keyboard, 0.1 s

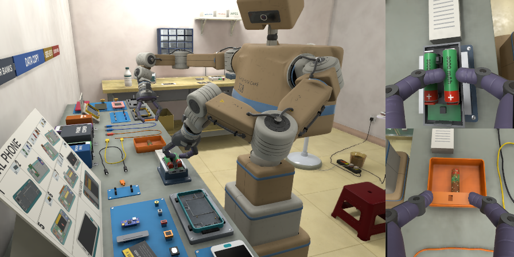R -188 349 1159, 20 74 -64, -95 0 -30, 40, tips 0 -28 145, 0 29 146. L -55 401 868, -32 80 50, 93 19 31, 11, tips 0 15 130, 0 -13 131. Base. Camera 460, 0 32 95, 100 0 0

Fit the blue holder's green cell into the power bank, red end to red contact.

R> x15 L> x11
